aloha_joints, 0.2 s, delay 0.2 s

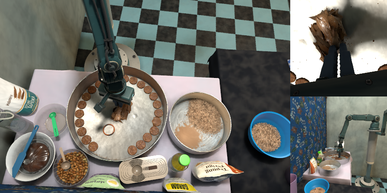R joints -18 86 83 2 9 -146, 448 138 538, 5 -1 -100, -28 -96 0, 6. Camera 709 235 1262, -38 0 -93, -5 100 2
[-0.315, 1.498, 1.444, 0.028, 0.156, -2.544, 0.06]

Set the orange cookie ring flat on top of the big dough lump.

[-0.295, 1.496, 1.398, 0.028, 0.203, -2.566, 0.07]
